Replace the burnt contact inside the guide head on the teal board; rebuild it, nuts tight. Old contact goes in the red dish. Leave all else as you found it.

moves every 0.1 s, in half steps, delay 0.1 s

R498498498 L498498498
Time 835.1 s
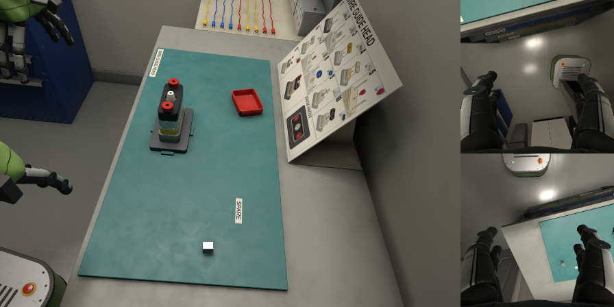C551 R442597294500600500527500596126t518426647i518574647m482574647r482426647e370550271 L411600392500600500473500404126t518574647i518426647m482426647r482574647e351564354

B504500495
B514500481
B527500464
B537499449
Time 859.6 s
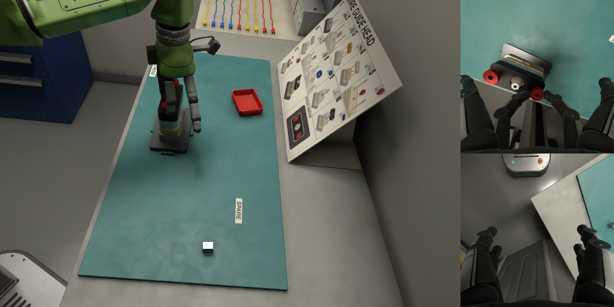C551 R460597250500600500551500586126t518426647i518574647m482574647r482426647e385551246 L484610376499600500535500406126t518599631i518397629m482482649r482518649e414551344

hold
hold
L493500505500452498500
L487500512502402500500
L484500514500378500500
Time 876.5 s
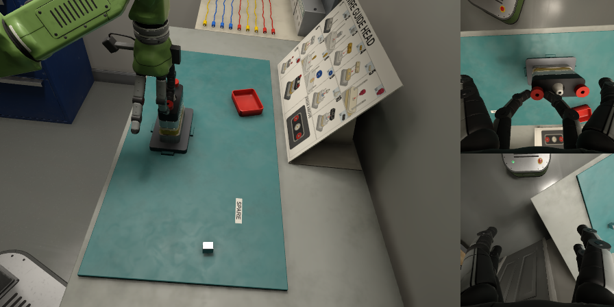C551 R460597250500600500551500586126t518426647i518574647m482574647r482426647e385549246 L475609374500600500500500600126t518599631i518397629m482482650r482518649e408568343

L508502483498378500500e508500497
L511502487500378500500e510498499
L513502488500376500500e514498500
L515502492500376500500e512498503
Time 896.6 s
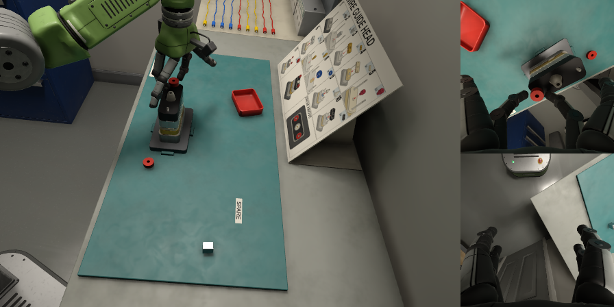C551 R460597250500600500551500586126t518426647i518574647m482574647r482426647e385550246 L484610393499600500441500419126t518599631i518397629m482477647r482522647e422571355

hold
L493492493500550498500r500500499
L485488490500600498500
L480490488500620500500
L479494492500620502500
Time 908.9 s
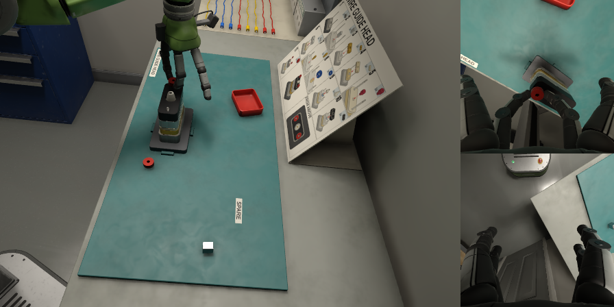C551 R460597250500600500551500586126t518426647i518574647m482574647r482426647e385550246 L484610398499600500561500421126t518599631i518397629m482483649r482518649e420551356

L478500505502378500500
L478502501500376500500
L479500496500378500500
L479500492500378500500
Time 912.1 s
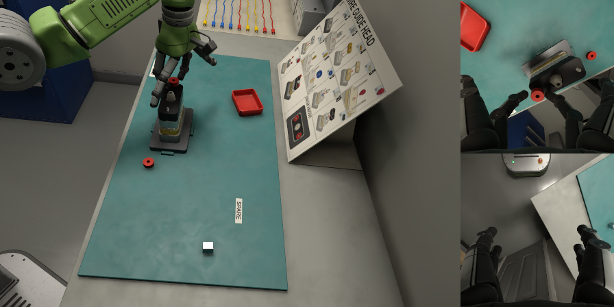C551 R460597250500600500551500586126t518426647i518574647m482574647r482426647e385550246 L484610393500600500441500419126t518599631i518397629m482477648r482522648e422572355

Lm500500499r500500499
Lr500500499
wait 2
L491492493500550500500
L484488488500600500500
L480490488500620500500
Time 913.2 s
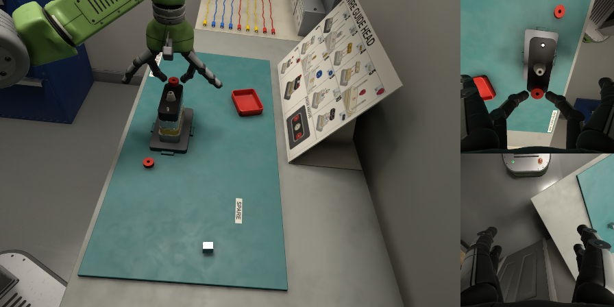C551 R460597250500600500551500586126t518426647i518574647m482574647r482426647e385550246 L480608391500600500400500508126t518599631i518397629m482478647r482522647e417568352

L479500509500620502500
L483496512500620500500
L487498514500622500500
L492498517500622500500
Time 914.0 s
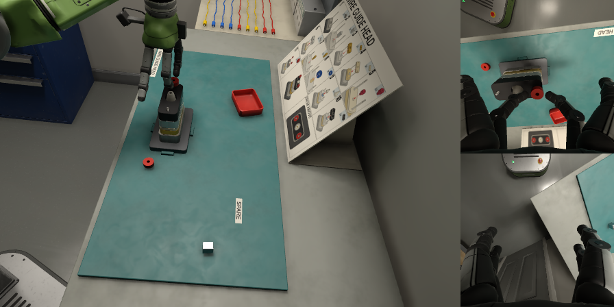C551 R460597250500600500551500586126t518426647i518574647m482574647r482426647e385550246 L476608396499600499528501596126t518599631i518397629m482478647r482522647e414560353

L509498511500620498500
L513496509500620498500
L515498506500622500500
L516496502502622498500
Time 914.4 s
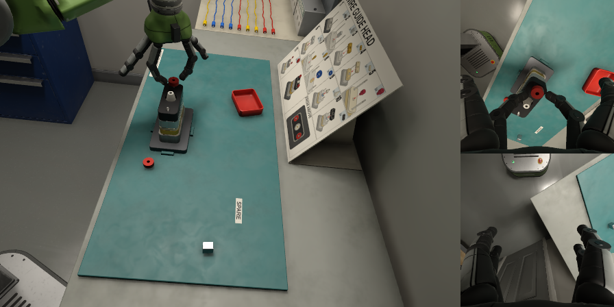C551 R460597250500600500551500586126t518426647i518574647m482574647r482426647e385550246 L479608399499600499592501538126t518599631i518397629m482478647r482522647e416555355

L514498496500622498500
L513500492500620498500
L513502490500620500500
L511504487500622500500e510496497
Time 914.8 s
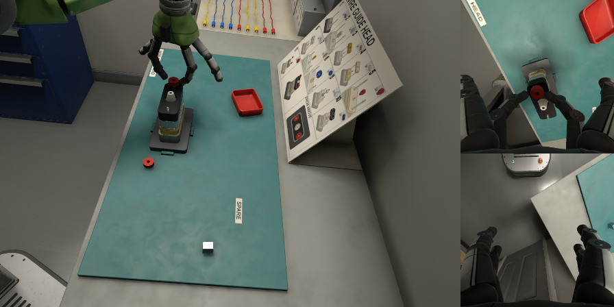C551 R460597250500600500551500586126t518426647i518574647m482574647r482426647e385550246 L483608399499600500588500452126t518599631i518397629m482478647r482522647e419550356

L506504485500614498500e505504495
L501504488500572498500e502504496
hold
L498498498500504500500
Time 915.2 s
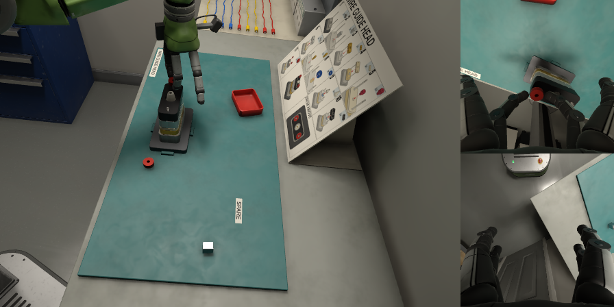C551 R460597250500600500551500586126t518426647i518574647m482574647r482426647e385550246 L485610396499600500531500405126t518599631i518397629m482478647r482522647e420550355

hold
hold
Lm500510500r500490500
hold
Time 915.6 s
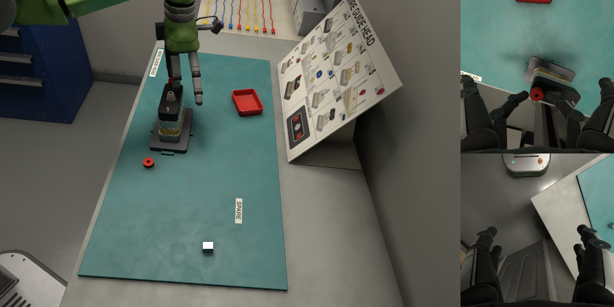C551 R460597250500600500551500586126t518426647i518574647m482574647r482426647e385550246 L485610396499600500530500404126t518599631i518397629m482478647r482522647e420550355

Lm500510500r500491500
Lm500512499r500488499
Lm500513498r500487498
Lr500487497
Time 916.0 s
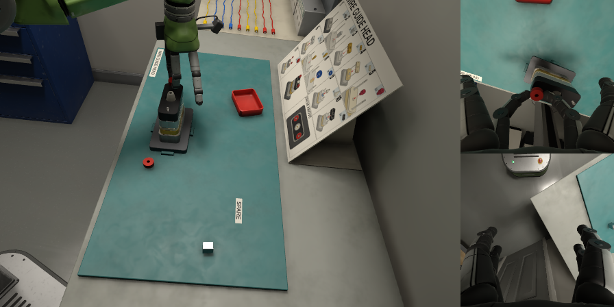C551 R460597250500600500551500586126t518426647i518574647m482574647r482426647e385550246 L485609396499600500530500405126t518599631i518397629m482481649r482518649e420549355

hold
Lm500513496
hold
hold
L493502507500450500500
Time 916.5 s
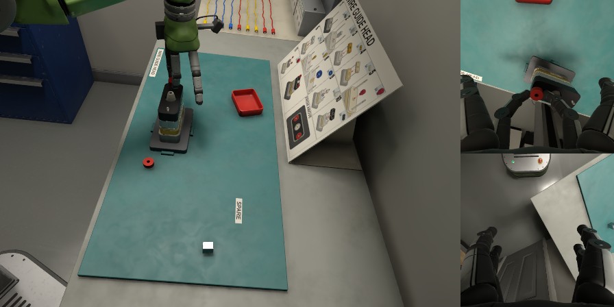C551 R460597250500600500551500586126t518426647i518574647m482574647r482426647e385550246 L485609396499600500530500405126t518599631i518397629m482482650r482517649e420549355

L487502514500400500500
L484502514500378500500
L481502510502378500500
L479502507502378500500
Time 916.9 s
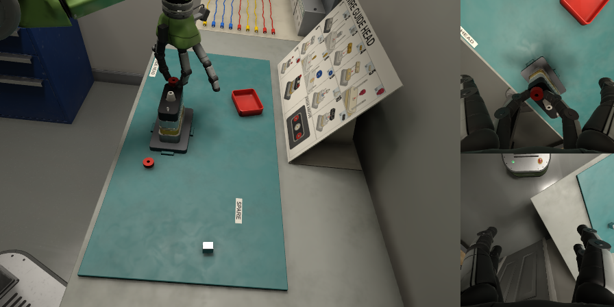C551 R460597250500600500551500586126t518426647i518574647m482574647r482426647e385550246 L483609399499600500583500444126t518599631i518397629m482482650r482517649e420552356

L478500503500376500500
L478502499500376500500
L477502495500376500500
L479502490500376500500
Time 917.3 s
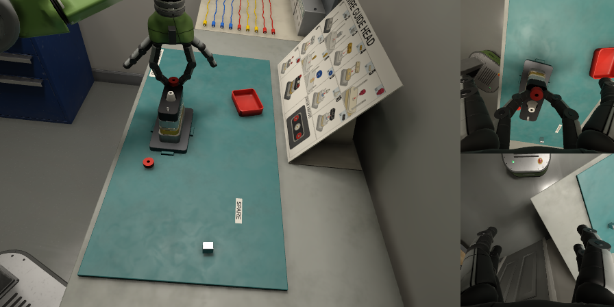C551 R460597250500600500551500586126t518426647i518574647m482574647r482426647e385550246 L479609399500600500596500529126t518599631i518397629m482482649r482517649e417557356

L482502488500378502500
L486502484500378502500
L488502481500378502500
L492502481500378500500
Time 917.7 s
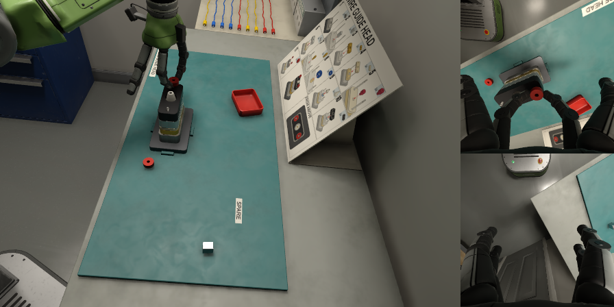C551 R460597250500600500551500586126t518426647i518574647m482574647r482426647e385550246 L477609397500600500537500593126t518599631i518397629m482482649r482517649e415563354

L498502480500376500500
L502502480500376500500
L504502483498378500500
L508500485498378500500
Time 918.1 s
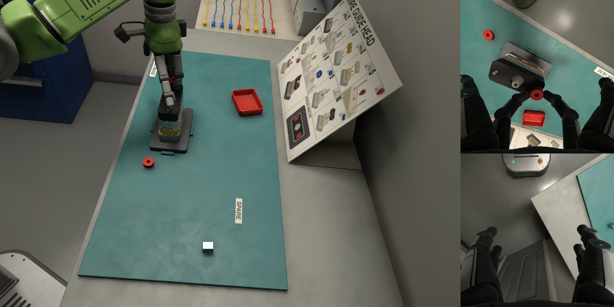C551 R460597250500600500551500586126t518426647i518574647m482574647r482426647e385550246 L477609393500600501451500587126t518599631i518397629m482482649r482517649e414568352

L511500489498378502500e516508500
L515502490500376502500e514502502
L515502494500376500500e514498502
L514500498500378500500e515498506
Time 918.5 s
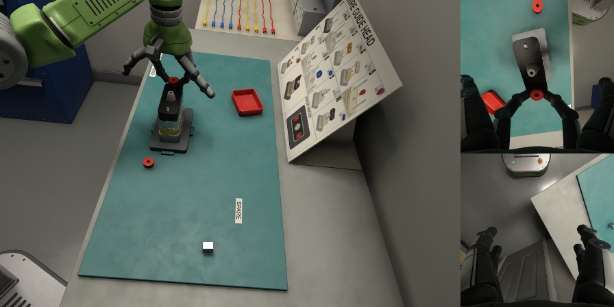C551 R460597250500600500551500586126t518426647i518574647m482574647r482426647e385550246 L480609391499600501401499517126t518599631i518397629m482482649r482517649e417570352

Re500492500 L514498502500378498500e515496508
L515494506500378498500
L511492509500386498500
L505492507500428500500
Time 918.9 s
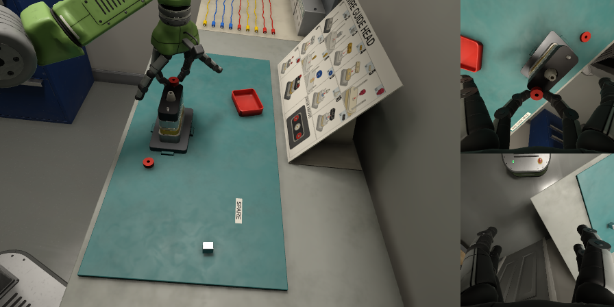C551 R460597250500600500551500586126t518426647i518574647m482574647r482426647e385549246 L484609392499600500425500434126t518599631i518397629m482482649r482517649e420569354

L498494502500472500500
hold
hold
hold
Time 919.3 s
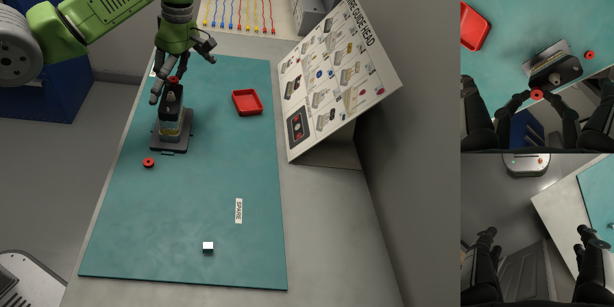C551 R460597250500600500551500586126t518426647i518574647m482574647r482426647e384550246 L484608392499600500441499419126t518599631i518397629m482482649r482517650e421570355

hold
L499476494500506498500
L500456482500512498500
L501458454500530500500
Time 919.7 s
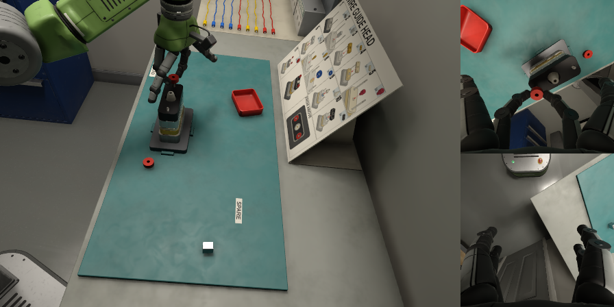C551 R460597250500600500551500586126t518426647i518574647m482574647r482426647e385550246 L484605392500600500439500421126t518599631i518397629m482482649r482517650e421569354

L501476423500548502500
L503498403500558502500
L506516397500560500500
L506532399498562500500
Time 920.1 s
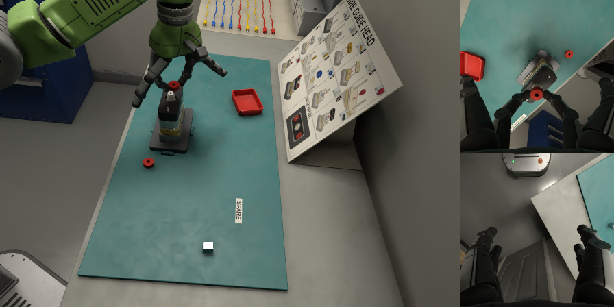C551 R460597250500600500551500586126t518426647i518574647m482574647r482426647e385550246 L485602375500600501415500447126t518599631i518397629m482482649r482517650e419566347

L505544403498560500500
L505556409498550500500
L504566417498538500500
L502576429500522500500
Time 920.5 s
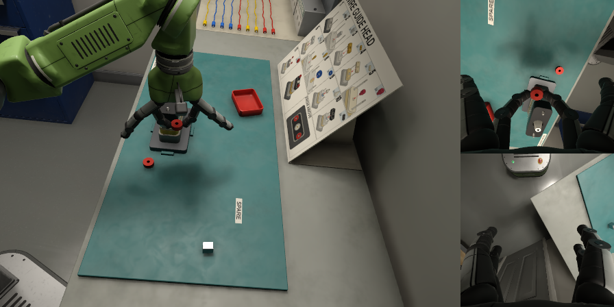C551 R460597250500600500551500586126t518426647i518574647m482574647r482426647e385550246 L487613355499600500401499484126t518599631i518397629m482482649r482517650e416573339

L501586441
L500584462
L498574480
L497556492
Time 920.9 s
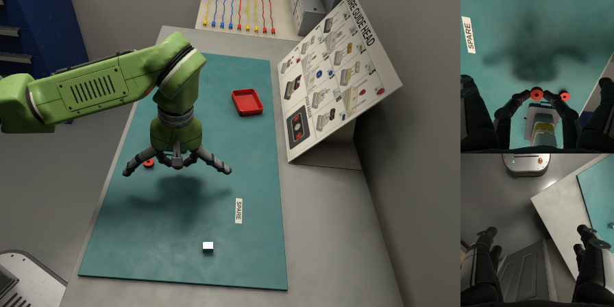C551 R460597250500600500551500586126t518426647i518574647m482574647r482426647e385550246 L488630345499600501400499491126t518599631i518397629m482482649r482517650e413581334

L498534498
L496514500
hold
hold
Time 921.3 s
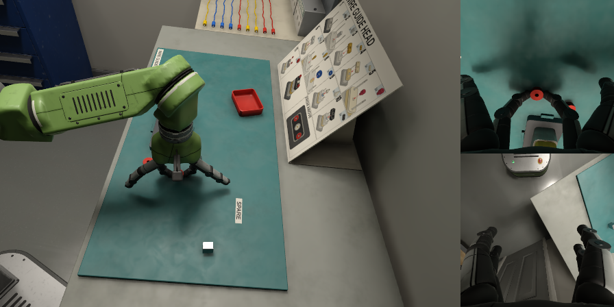C551 R460597250500600500551500586126t518426647i518574647m482574647r482426647e384550246 L488637344499600500400499490126t518599631i518397629m482482649r482517649e412584333

hold
Lm500498500r500505500
Lm500496500r500508500
Lm500495500r500510500
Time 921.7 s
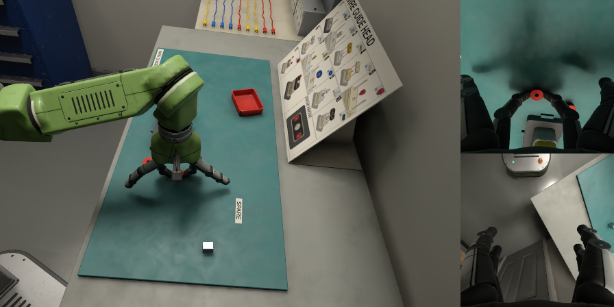C551 R460597250500600500551500586126t518426647i518574647m482574647r482426647e385550246 L488637344500600500400500490126t518599631i518397629m482481650r482519649e412584333

Lm500497500r500505500
Lm500499499r500499499
Lm500500498r500497498
Lm500500498
Lr500499498
hold
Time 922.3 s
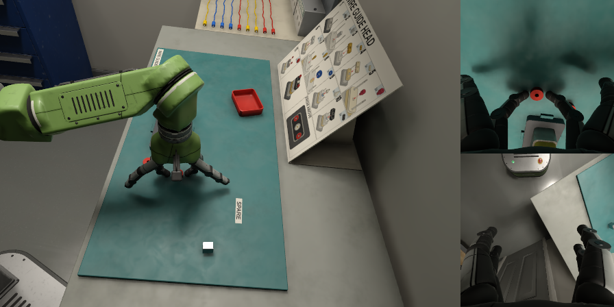C551 R460597250500600500551500586126t518426647i518574647m482574647r482426647e385550246 L488637344499600500400499490126t518599631i518397629m482478648r482523648e412584333

hold
L498468500t500484510i500528516m500485499r500514500
L496434504500502500500t500465516i500537517
L494410519500504500500t500465513i500535513
L490402535500506500500t500474506i500519504r500505500
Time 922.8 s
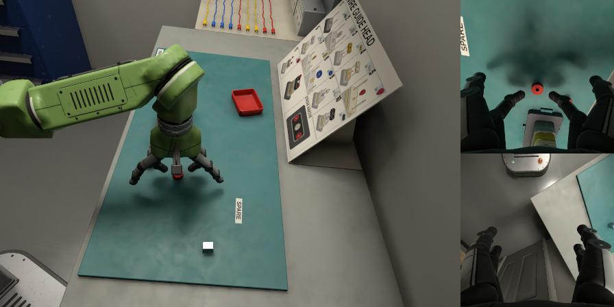C551 R460597250500600500551500586126t518426647i518574647m482574647r482426647e385550246 L488631345500600500400500491126t518581641i518420643m482468647r482532647e412582333

L487404558500508500500t500484501i500514501
L485414574500508502500t500488500i500512500
L480430589500508502500t500489500i500511500
L477446599500508502500t500488500i500511500
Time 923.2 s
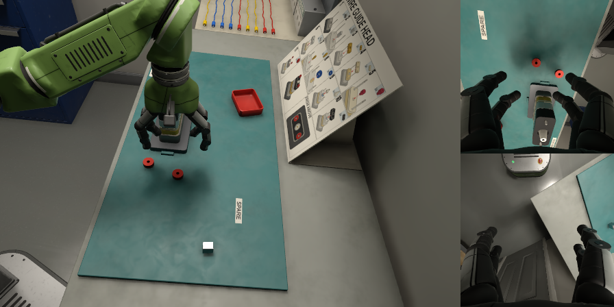C551 R460597250500600500551500586126t518426647i518574647m482574647r482426647e385550246 L486612356500600500400500496092t518552647i518444647m482463646r482537647e414574338

L476462605500508502500t500489500i500512500
L478478601500506500500t500492500i500511500
L481500581500506500500i500505500
L486518554502506500500i500505500
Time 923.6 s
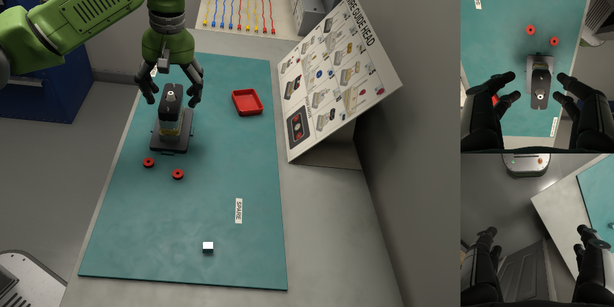C551 R460597250500600500551500586126t518426647i518574647m482574647r482426647e385550246 L482604377500600499400500501065t518538647i518458647m482463646r482537647e416567346

L491516527
L495504509502502500500
hold
Li500501500
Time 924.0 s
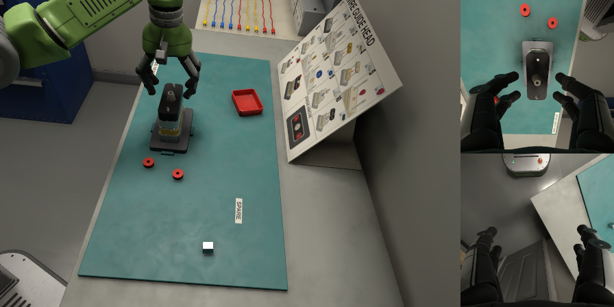C551 R460597250500600500551500586126t518426647i518574647m482574647r482426647e385550246 L480607385499600500400499504059t518537647i518462647m482463646r482537647e416568349

L496500498
L498514500
L498532500e500514498
L498550498500498500500e491518495
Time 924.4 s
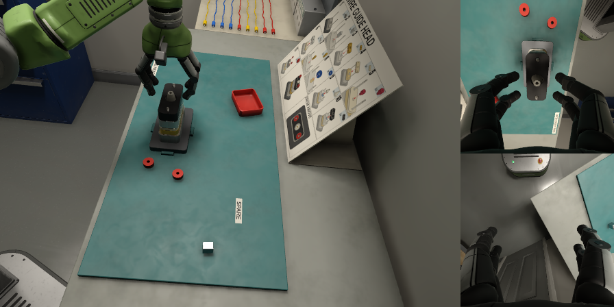C551 R460597250500600500551500586126t518426647i518574647m482574647r482426647e385550246 L480608385499600500400499505058t518537647i518463647m482463646r482537647e416569349

L498562498
L496564498
L496560498
L496548498
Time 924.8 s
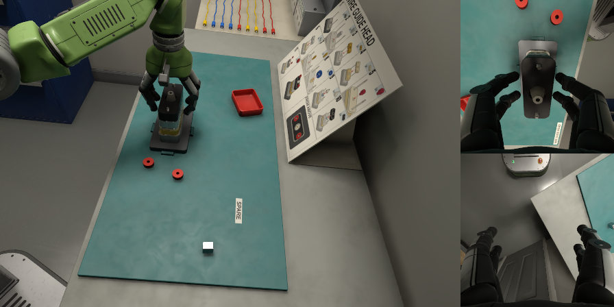C551 R460597250500600500551500586126t518426647i518574647m482574647r482426647e385550246 L480620385499600500400499504058t518537647i518463647m482463646r482537647e415574348

L496534498
L498514500
L498502500
hold
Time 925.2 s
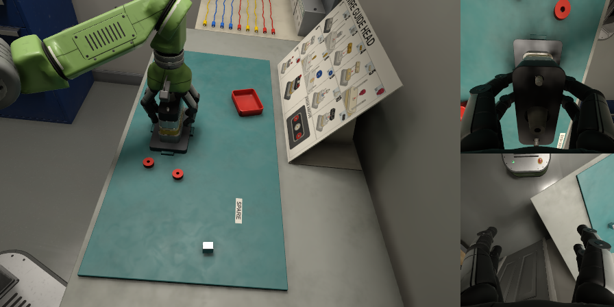C551 R460597250500600500551500586126t518426647i518574647m482574647r482426647e385550246 L480628385499600500400499504058t518537647i518463647m482463646r482537647e414577348

L496498498
Lt500497500i500503500m500503501r500497500
Lt500491500i500509500m500508501r500491500
Lt500487500i500512500m500512500r500488500
Lt500489500i500512500m500512500r500488500
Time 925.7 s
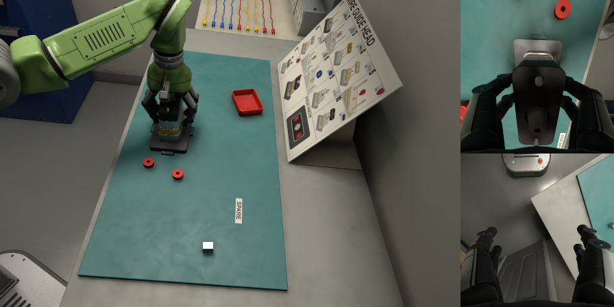C551 R460597250500600500551500586126t518426647i518574647m482574647r482426647e385550246 L480628385499600500400499504047t518531647i518468647m482468647r482531647e413577348

Lt500489497i500515496m500515496r500485496
Lt500475489i500535484m500535484r500466484
Lt500462479i500551468m500551468r500450468
L498492498t500462479i500551468m500552468r500450468
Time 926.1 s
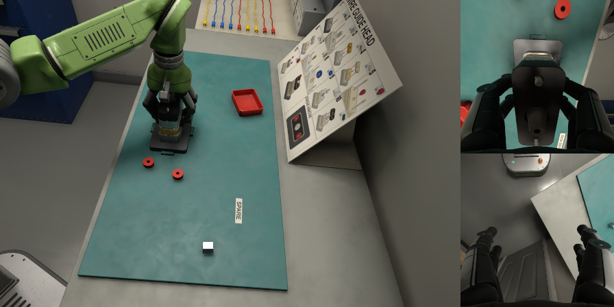C551 R460597250500600500551500586126t518426647i518574647m482574647r482426647e385550246 L480629385499600500400499504036t518526647i518473646m482473646r482526646e413577348

L498486498t500461478i500552466m500553466r500449466
L498478498r500449466
L498470500
L498472500m500553465
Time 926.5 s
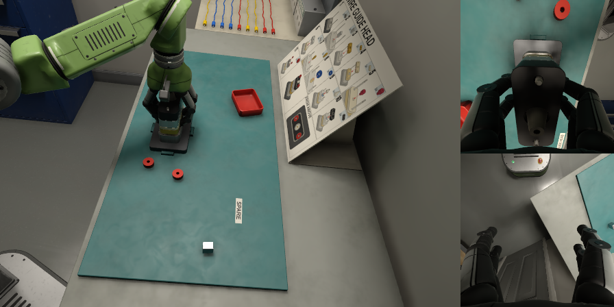C551 R461597250499600500551500586126t518426647i518574647m482574647r482426647e385550246 L480628385499600500400499504036t518525646i518473646m482473646r482525646e413577348

hold
L498488498
hold
L498488498
L498474498
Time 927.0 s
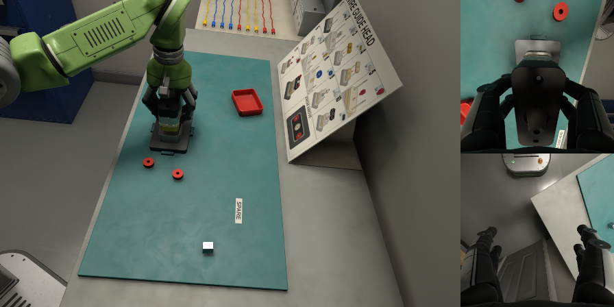C551 R460597250500600500551500586126t518426647i518574647m482574647r482426647e384550246 L480626385499600500400499504036t518525646i518473646m482473646r482525646e413576348

L498458498
L498440498
L498428498
L498414500
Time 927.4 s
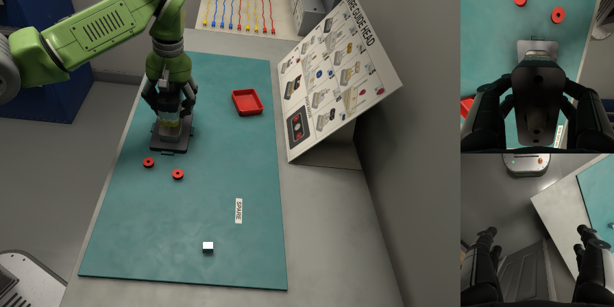C551 R461597250500600500551500586126t518426647i518574647m482574647r482426647e384550246 L480620385499600500400499504036t518525646i518473646m482473646r482525646e414574348

L498420500
L504440498e515464506
Re504498502 L512462497e517470504
L530480495e527480507
